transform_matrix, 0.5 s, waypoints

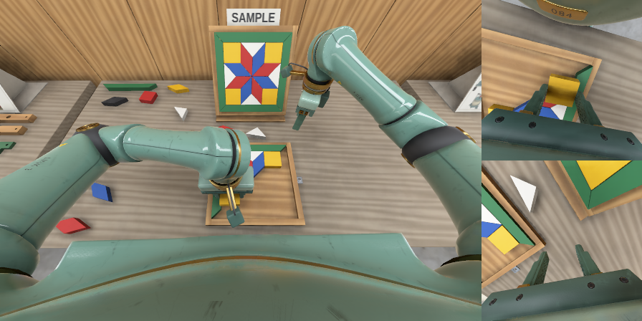R 507 -201 87, 0 1 -100, 92 -40 -1, 52. L 270 25 65, 1 0 -100, 1 100 0, 53. Base. Camera 139 -2 485, 48 -1 -88, -2 -100 0
right matrix: 0.395 0.918 -0.003 0.507 0.918 -0.395 0.015 -0.201 0.013 -0.008 -1.000 0.087; gripper: 0.052
left matrix: -1.000 0.010 0.008 0.270 0.010 1.000 0.004 0.025 -0.008 0.004 -1.000 0.065; gripper: 0.053
base: 0.000 0.000 0.000

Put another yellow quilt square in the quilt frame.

right matrix: 0.395 0.919 -0.003 0.508 0.918 -0.395 0.015 -0.201 0.013 -0.008 -1.000 0.087
left matrix: -1.000 0.012 0.007 0.268 0.012 1.000 -0.001 0.021 -0.007 -0.001 -1.000 0.061; gripper: 0.044
base: 0.000 0.000 0.001
